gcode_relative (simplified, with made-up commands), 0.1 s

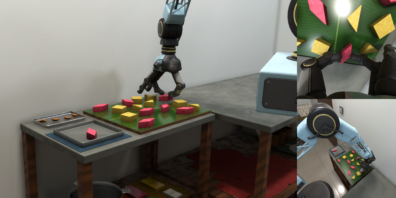R 620 -465 824, 3 -1 -100, 98 -20 3, 21, tips 0 -25 158, 30 113 166, 0 20 160, -30 113 166. Camera 99 906 1174, 39 -89 -24, -91 -41 2

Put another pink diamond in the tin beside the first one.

G91 G1 X0.9 Y5.0 Z9.1 A0.0 B0.0 C0.0 S6.7
M100 (index) 0.0 -5.1 2.9
M100 (ring) 0.0 -5.1 2.9
